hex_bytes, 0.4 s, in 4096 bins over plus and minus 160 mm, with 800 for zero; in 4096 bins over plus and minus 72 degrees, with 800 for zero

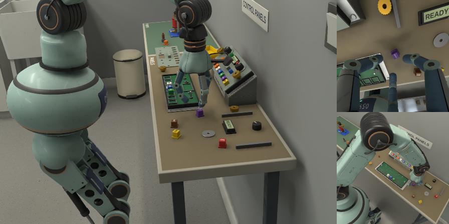R 49 489 1098, -1 100 1, -65 0 -76, 47, tips 0 -32 146, 27 16 146, -27 16 146. Base. Camera 542, -3 43 90, 100 7 0

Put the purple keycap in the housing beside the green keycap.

85D82584C800800800A9F800800800800800800800800800800800800
